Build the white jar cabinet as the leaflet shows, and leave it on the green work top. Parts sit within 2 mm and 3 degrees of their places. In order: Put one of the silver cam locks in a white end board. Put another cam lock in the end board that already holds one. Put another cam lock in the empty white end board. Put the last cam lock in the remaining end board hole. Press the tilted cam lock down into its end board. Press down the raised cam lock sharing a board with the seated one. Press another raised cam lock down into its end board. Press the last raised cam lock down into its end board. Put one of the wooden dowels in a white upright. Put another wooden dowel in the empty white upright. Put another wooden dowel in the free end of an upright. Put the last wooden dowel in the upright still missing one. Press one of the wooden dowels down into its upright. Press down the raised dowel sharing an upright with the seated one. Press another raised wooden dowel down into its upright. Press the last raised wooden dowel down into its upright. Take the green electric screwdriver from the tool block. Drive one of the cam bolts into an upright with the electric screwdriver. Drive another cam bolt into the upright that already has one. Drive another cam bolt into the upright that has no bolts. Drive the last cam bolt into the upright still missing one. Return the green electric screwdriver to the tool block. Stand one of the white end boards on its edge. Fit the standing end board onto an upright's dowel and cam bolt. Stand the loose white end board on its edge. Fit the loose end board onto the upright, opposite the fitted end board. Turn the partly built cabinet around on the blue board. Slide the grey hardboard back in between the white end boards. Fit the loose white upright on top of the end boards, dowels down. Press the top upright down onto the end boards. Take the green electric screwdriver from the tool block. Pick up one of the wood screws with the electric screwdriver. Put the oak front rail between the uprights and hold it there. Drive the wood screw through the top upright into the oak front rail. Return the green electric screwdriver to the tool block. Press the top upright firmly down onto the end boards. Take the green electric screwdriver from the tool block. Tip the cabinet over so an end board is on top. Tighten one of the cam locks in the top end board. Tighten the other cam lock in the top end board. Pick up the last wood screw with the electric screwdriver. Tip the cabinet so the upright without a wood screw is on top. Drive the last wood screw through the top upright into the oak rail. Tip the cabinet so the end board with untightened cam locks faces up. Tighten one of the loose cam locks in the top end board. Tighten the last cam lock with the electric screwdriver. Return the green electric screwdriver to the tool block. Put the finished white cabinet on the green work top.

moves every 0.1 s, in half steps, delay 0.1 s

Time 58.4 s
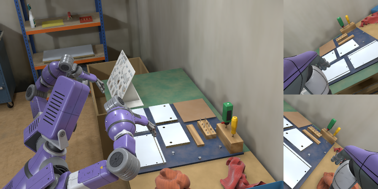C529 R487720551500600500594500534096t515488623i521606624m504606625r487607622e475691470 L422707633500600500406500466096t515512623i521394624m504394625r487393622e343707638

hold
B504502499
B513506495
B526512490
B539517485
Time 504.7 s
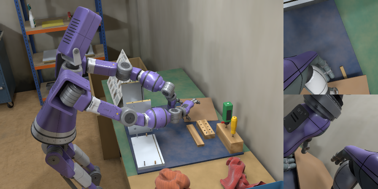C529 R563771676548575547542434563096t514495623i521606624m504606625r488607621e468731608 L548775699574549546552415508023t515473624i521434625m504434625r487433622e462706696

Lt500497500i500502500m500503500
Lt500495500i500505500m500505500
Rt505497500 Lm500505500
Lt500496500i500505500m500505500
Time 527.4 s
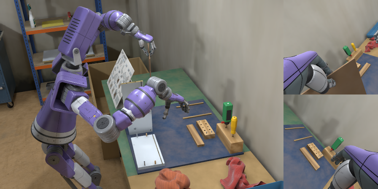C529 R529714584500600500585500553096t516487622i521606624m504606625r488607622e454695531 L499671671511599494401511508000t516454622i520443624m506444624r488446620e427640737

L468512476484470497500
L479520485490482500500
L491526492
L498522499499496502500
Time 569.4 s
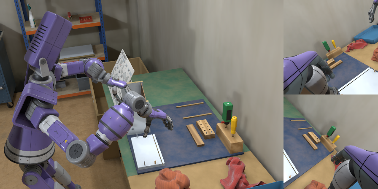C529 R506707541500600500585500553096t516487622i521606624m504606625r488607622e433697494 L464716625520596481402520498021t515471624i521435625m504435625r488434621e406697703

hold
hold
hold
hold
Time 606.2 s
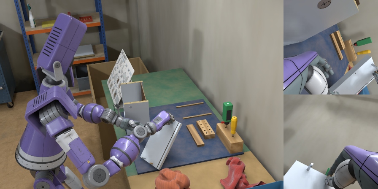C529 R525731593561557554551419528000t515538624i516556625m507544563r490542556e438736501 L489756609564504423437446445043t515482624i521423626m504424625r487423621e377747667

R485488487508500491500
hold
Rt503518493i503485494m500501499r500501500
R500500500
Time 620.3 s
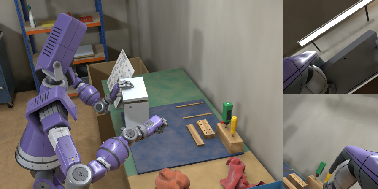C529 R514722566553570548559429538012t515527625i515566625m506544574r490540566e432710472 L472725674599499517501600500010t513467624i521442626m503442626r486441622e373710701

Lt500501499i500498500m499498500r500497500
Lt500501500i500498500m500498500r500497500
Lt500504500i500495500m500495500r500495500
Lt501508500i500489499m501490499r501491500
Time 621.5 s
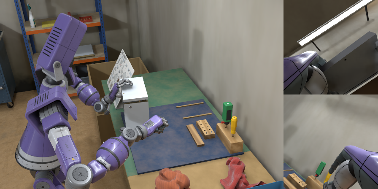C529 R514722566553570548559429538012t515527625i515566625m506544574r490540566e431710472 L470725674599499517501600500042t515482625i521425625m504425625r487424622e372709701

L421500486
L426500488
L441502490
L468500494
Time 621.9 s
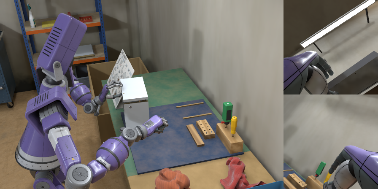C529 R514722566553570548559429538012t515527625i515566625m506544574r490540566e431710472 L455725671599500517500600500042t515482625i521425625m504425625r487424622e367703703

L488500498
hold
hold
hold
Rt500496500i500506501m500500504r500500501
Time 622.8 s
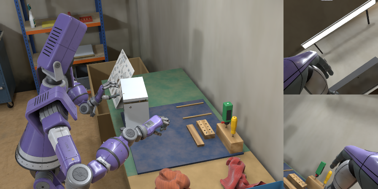C529 R514722566553570548559429538052t515506627i515590628m504556609r489542594e431710472 L451725671599499517501600500042t515482625i521425625m504425625r487424622e366702704

Rm500538508r499551516
Rm501519500r500529500
Rr500513498
Rm500503500r500507499
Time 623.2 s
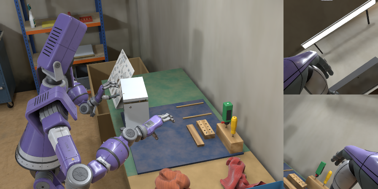C529 R514722566553570548559429538096t515488623i521606624m504605625r487602622e431710472 L451725671599499517501600500042t515482625i521425625m504425625r487424622e366702704

Le509496502
Le516492506
Le519490505
Le519492505
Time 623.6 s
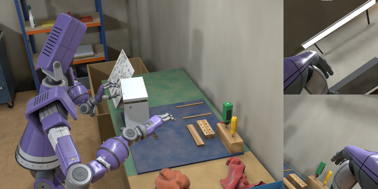C529 R514722566553570548559429538096t515488623i521606624m504606625r487607622e431709472 L450725671599499517501600500042t515482625i521425625m504425625r487424622e367701704

hold
Le517492504
Le522490505
Le522490505
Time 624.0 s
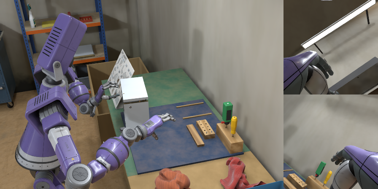C529 R514721566554570548559429538096t515488623i521606624m504606625r487607622e431710472 L450725671599499517501600500042t515482625i521425625m504425625r487424622e371699705

hold
Le519492503
Le523490504
Le526490503
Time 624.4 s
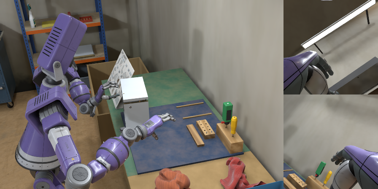C529 R514722566553570548559429538096t515488623i521606624m504606625r487607622e431710472 L450725671599499517501600500042t515482625i521425625m504425625r487424622e374698706

Le522492502
Le522492502
hold
hold
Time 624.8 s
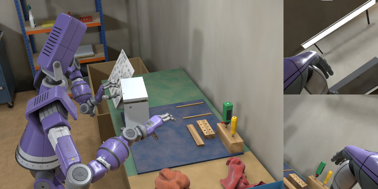C529 R514722566553570548559429538096t515488623i521606624m504606625r487607622e431709472 L450725671599499517501600500042t515482625i521425625m504425625r487424622e379696706

hold
hold
R500476500t500509502i500490502m500495500r500495500 L500472500t500494500i500504500m500505500r500506500
R500456500 L502444501500502503500
R497458503499498502500t500508501 L506442508500506513500t500494500i500504500m500505500r500506500
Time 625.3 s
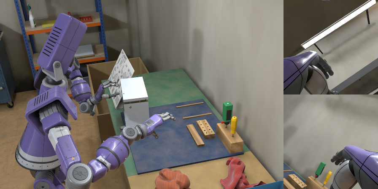C529 R514720566553570548559429538096t515489623i521604624m504605626r487606622e432709472 L451723671599499517501600500040t515481625i521426625m504426625r487425622e379694707

R495476512497496503500t500504500i500495500m500495500r500496500 L512460517501508524500t500495500i500504500m500505500r500506500
R491488529492494506500t500503500i500496500r500496500 L515478523502510533500t500495500i500504500m500505500r500506500
R485494547485490508500t500504500i500496500m500495500r500496500 L516490524505510535500t500495500i500504500m500505500r500506500
R478496565477484512500t500504500i500496500m500495500r500496500e558478530 L518494525508512538500t500495500i500504500m500505500r500506500
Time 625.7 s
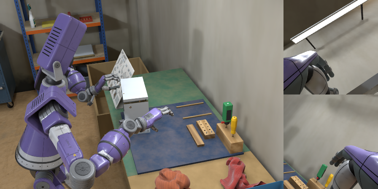C529 R513714570549573547560432542082t515498625i521593626m504598625r487599622e436704472 L453715674598517511482598501025t515473625i521432625m504433625r487435622e363683707

R475498578473480514500i500496500m500495500r500496500e571480543 L520494527507512539500t500495500i500504500m500505500r500506500
R472496584472478515500t500503500i500496500m500495500r500496500 L518494525507510539500t500495500i500504500m500505500r500506499
R471498585472478515500t500503500i500496500m500495500r500496500 L518496525508510538500t500495500i500504500m500505500r500506499
R471496585472478515500t500503500i500496500m500495500r500496500 L521496525508510538500t500495500i500504500m500505500r500506500
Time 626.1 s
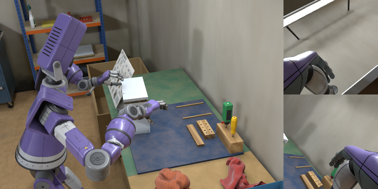C529 R507714586535586537559449562072t515503625i521588626m504592625r487594622e449701481 L457714679590543506457590509014t515467625i521436625m504439625r487442622e349674702

R471498585472480515500t500503500i500496500m500495500r500496500 L521496525508510538500t500495500i500504500m500505500
R472498584473480514500t500503500i500496500m500495500r500495500 L519496524508510538500t500495500i500504500m500505500r501505500
R471496585473478514500t500503500i500496500m500495500r500495500 L519496524507510539500t500495500i500504500m500505500
R471498585473478514500t500503500i500496500m500495500r500495500 L521496525507510539500t500495500i500505500m500505500
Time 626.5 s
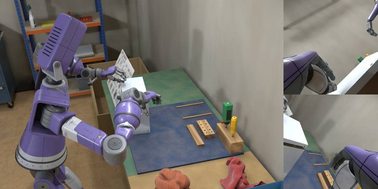C529 R501714601523594525554467578065t515506625i521584626m504587625r487589622e465698498 L460714683578563503438577516004t515462625i521441625m504445625r487447622e344669700

R472498584473480514500t500503500i500495500m500495500r500495500e545462602 L521496525506510536500t500496500i500505500
R471498585472480515500t500504500i500495500m500495500r500495500 L521496522506510536500i500505500
R471498585473480514500i500495500m500495500r500495500 L521498522508510538500i500504500
R470500587474480515500t500504500i500494500m500495500r500495500 L523498522508512538500t501486495i500507497m501504498e547488515
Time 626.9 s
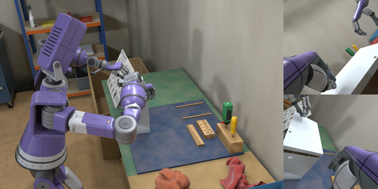C529 R493714620508600505541492591054t515510625i521578626m504580626r487582622e474690521 L464714689555583501419553525000t515458625i521446626m504449626r488449621e347665701

R473500586473480514500t500504500i500494500m500495500r500495500 L526494522506512536500t503473488i499514494m501507496e543522520
R471500585473480514500t500504500i500494500m500495500r500495500 L525494523506510536500t504469484i499516492m501509495
R472500581474480512500t500504500i500494500m500495500r500495500 L522498523508510538500t503473486i499515493m500507496
R475510565480484512500t500505500i500494500m500495500r500495500 L521500522508510538500t502485493i498510496m500504498
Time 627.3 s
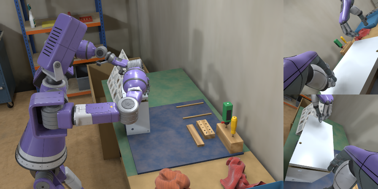C529 R487714637498599485527515595043t515514625i521571626m504574625r487576622e476683546 L468714693531595502410528534000t515451623i525448625m504451624r488449621e358666705

R483518546486490507500t500505500i500494500m500495500r500495500e483480564 L522498523508510538500t500498498i496502499m500501499
R492514522t500505500i500494500m500495500r500495500e491486529 L523498522508510538500t500508502i497497501m500499500
Rt500505500i500494500m500495500r500495500 L522500521508510538500t500508502i499498501m500499501
R501500498t500506500i500494500m500495500r500494500 L522502521509510539500t499508502
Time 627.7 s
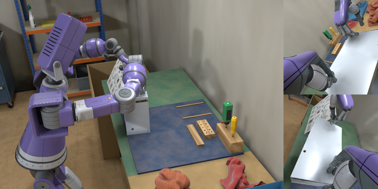C529 R484716645495597476520524595031t515520625i521563626m504568626r487570622e473679561 L472714698505600505409503542000t514447620i523448625m504451624r488449621e375681708

R501502498500500500500t500506500i500494500m500495500r500494500 L523504519511510537500i500499501
Rt500506500i500493500m500495500r500494500 L518510515509508530500i501499501
Rt500506500i500493500m500494500r500494500 L514516511506506524500t498507501i501498501
Rt500506500i500493500m500494500r500494500 L505512507t498507501
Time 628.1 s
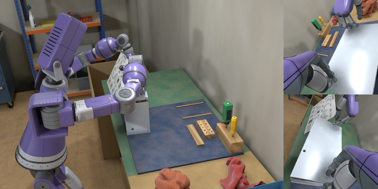C529 R484717645495597476520524595019t515526625i521557626m504562626r487564622e473679561 L475715702483598510414481547000t514448620i523448626m504452624r488449621e396690706

Rt500506500m500494500r500494500 L502506501502502504500t498507501m499498501
Rt500506500m500494500r500494500 L499500502t497507501i501497501
Rt500506500m500494500r500494500
R502502501t500506499r500494500 L500502500
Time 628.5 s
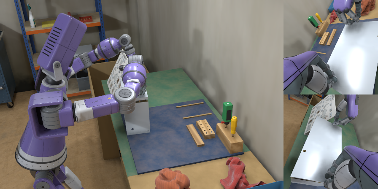C529 R484717645495597476520524595003t515534625i521549625m504554626r487556622e473679561 L476716703478597512416475548000t515450618i524446626m503453624r488449621e400690705

R502510501t500506499 L500510500
R499518502t500506499 L499518502
R499518502t500505500 L499520502
R500512500t500505500 L499518502
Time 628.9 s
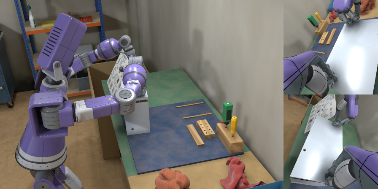C529 R484719645495597476520524595000t515538624i521549625m504551626r487551622e473680561 L476718703479597512416476548000t515452619i524446627m503453624r488449621e399691705

R502510501t501505498i500498499m500498499 L499524502
R502514501t501504498i500499499m500499499 L497528503i500498501
R502516501 L496532505m500498501
R500516500t501506499i500500499 L496536505
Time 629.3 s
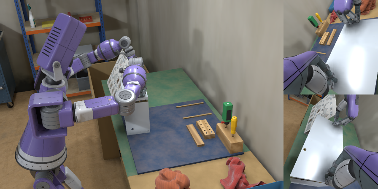C529 R484720645495597477520523595000t514538625i521548625m504549625r487551622e473681561 L476720703480597511415477548000t514453619i523449626m503453624r488449621e398691705

R501518498 L495540506t497503501
R501520498t501507498 L495544506t497503501
R503522500t501505498i500502500 L494548508i502493502
R502502504500500500500i501503501 L502502504500500500500t497503500i503491502
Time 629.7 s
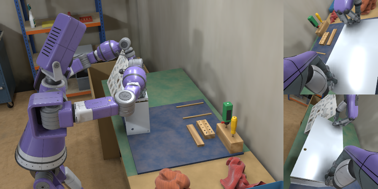C529 R484722645495597478520523595000t514538625i521547624m504549624r487551622e473682561 L476722702481598511415478548000t514455619i523452625m503453624r488449621e398692705

Rt501506498i501502500 Lt497505500m499496501r500499500
Ri501503501 Lt496509501i503491502m499494501r500497500
L499502502t496511502i502491502m499493502r500496500
Li501492502
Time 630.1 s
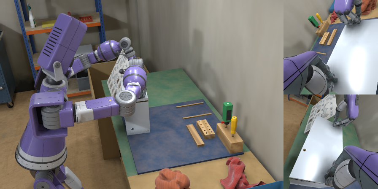C529 R484722646495597478520523595000t514538625i521547624m504549624r487551622e473683561 L477721703481598511415478548000t511460620i524448626m502448625r488448621e398692705

R500498503i500502500 Lt500503502i500493502
R501484508e497478503 Lt501500502i499494500
R497472519504502498500e496462507 Lt502498502i498495499m501500500
R494476545513504497500e492458519 Lt502498501i498495498
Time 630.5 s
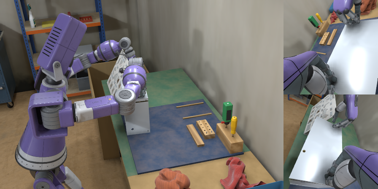C529 R484720646496597478520523595000t514539624i521548625m504550625r487551622e473681561 L477721703481598511415478548004t510465622i524445627m502446626r488445621e398692705

R488490571518506497500e486464533 Lt502498501i498496499m501500499
R486498582519506495500t501504498e483476543 Lt502498501i498498499
R485500587522508495500m500499500e480492546 Li498499500
R486500582522508495500 Li498500500
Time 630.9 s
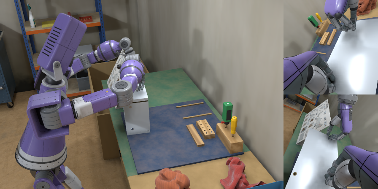C529 R481717661498599490525510596000t514539624i521548625m504550625r487551622e470673568 L477721703481597511415478548003t513462623i521442624m503446625r488445621e398692705

R487502572519506495500 Li499501501
R492514548514504496500 Lt501499500i500503501
R496522523 Lt501499501i501503501
R499520507 Lt501499501
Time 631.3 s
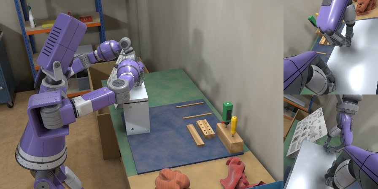C529 R479718674500600501528499596000t514538624i521548625m504549625r487551622e466675576 L477721703481598511415478548002t514461623i519444625m503446625r488445621e398692705

Li501502500
hold
R500500500
hold
R501504498 L500504500i501499500
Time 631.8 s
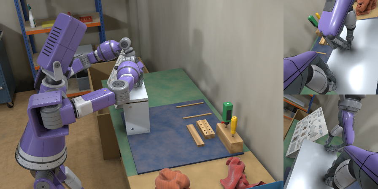C529 R479720675501600502529498596000t514538624i521548625m504549625r487551622e465677577 L477721703481597511415478548000t514461624i521447625m503446625r488445621e398692705

R500508500 L500510500
R500512500i501502500 L500516500i501498501
R500514500 L499520502
R502514501 L497524503i500496502m501498501
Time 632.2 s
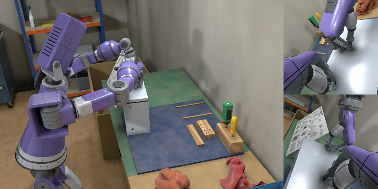C529 R479722675501600502529498596000t514538624i521548625m504549625r487551622e465677576 L477722703482598511415479548000t514461625i521450624m504447624r488445621e398692705

R502518501500500500500t501514495i500496497m500497498 L496530502i500494503
R502524501t504531484i498486491m501492495 L495536503i500492503
R503528503t508545469i497477484m501487492 L496540505i501490503m500496502
R503532505t508543469i497477484 L495542506i501487504m500496503
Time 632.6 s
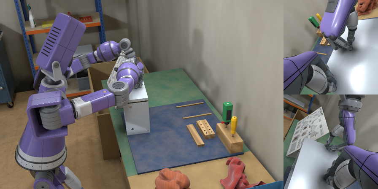C529 R479722675500600503529497596000t513543622i521547624m505548624r487551622e466678576 L477722702483598511414480547000t514463625i520453623m505448623r488445621e397692705

R503504505500500500500t509541470 L503504505500500500500i501485504m499494503
Lt501497499i501484505m499494504
Rt509539472i498476485 Li502484504m499494503
L500506503500500500500t501499500i501486504m499495503
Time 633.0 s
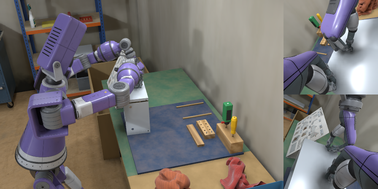C529 R479722675500600504529496596000t513547620i521547623m504549623r487551622e466679576 L478722703483598511414480547000t514461624i521448624m504446625r488445621e398692705

R502502501
Rt510538473 Lm500497502
Rt509536474i498477486m501487493
Rt507530480i499481490m501490495 Lm500498501
Rt505523486i500486493m500492497
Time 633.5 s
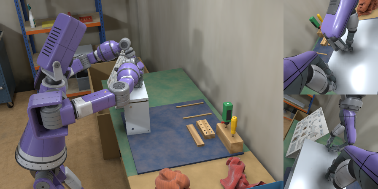C529 R479722675501600504529496596000t513548620i521547624m504549624r487551622e466678576 L478722703483598511414480548001t515460625i521444626m504444626r488445621e398692705

Rt503516491i501490496m499495498 Lm500499500
R502508501t502509495i503493498m498497499 L500514500i501491502
R502512501t502500499i504499501m500500501 L500520500i501492502m500501500
R503516500t499492501i499506502m500502502 L500524500m500501500
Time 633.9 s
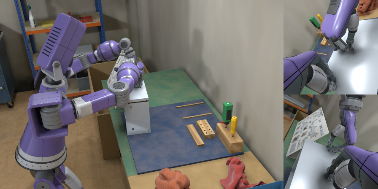C529 R479722676501600504528496596000t513548620i524546624m502549624r487551622e466678576 L478722703483598510414480548002t515460625i521444626m504443626r488445621e398692705

R503522500 L499528502
R503526500m500503502 L499532502i501491503
R503530500 L499536504m500499500
R503532500i501504502 L498538506
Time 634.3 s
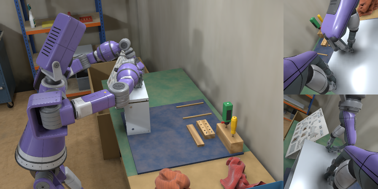C529 R479722676501600505528495596000t513544620i523548624m503549624r487551622e466679576 L478722702485598510414482547000t515461625i521447625m504446625r488445621e397692705

Li501487504
Li501485504m500497501
Rm499503503 Li502484504
Li502483504
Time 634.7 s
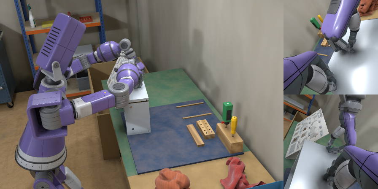C529 R479722675501600506528494596000t513543620i523547625m503549624r487551622e466679576 L479722702485598510414482547000t515462625i521450624m504447625r488445621e398693704

Li502482505m500497502
Rm499504503 L494534508i502482505m500496502
R503516500t500497501i502506502 L494520508i502481505
R503496500 L495500506i502481505
R503478503 L498482506i501481504
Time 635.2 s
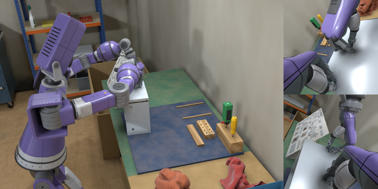C529 R479722675501600505528495596000t513542620i523548625m503549624r487551622e466679576 L478722702484598510414481547000t515461625i521447625m504444625r488445621e398692704

R503460503 L500466503m500501500
R500464500t501512496i499493497m501497498 L500468500i500495500m500502499
R500484497t505531485i497481491m501490494 Li499511498
Rt508543471i495473483m502485490 L500500500i499515497
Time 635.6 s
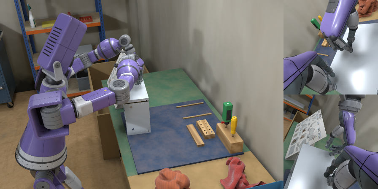C529 R479716676501600504528496596000t513545619i524549625m503551626r487551622e466676576 L478716703483598511414480547008t515461625i522431628m504444626r488445621e399691705

Rt507533478i498478487m502488493 Lm500501500
Rt508526484i503484492m503488494 Li500506498
Rt505517490i501491496m496488495
Rt503509494i503496499m494491496 L500504497
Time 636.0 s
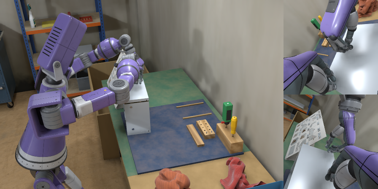C529 R479716676501600504529496596000t510551618i519545623m506555627r487551622e466675576 L478716703483598511414480547000t515461625i521445625m504445625r488445621e399690704

R500506500t505501498i506501501m501493497 L501506498
Rt504494502i506506503m503496499
Rt502491503i503508503m502497499
Rm501497499
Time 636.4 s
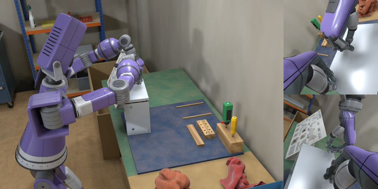C529 R479716676501600504529496596000t511547618i524547625m503553627r487551622e466676576 L478717703483598511414480548000t515461625i521445625m504446625r488445621e399691704

Rt501497501i499500500
Rt503519491i498489495m501492495 B499501500
Rt506536479i496480489m502487492 B496505500
Rt507539473i495478486m501485490 B491512500
